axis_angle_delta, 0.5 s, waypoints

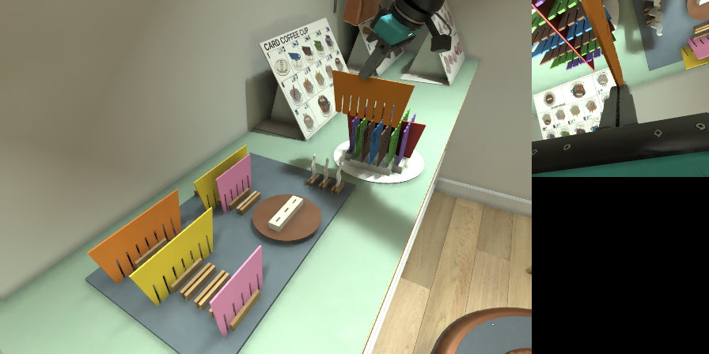R 542 -279 250, 46 -19 -87, 39 92 1, 2. Camera 502 420 462, 31 -76 -57, -94 -34 -5

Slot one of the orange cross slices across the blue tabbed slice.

position: -3.7 -5.5 -1.5; rotation: -0.04 0.01 1.00 10.5; gripper: 0.0
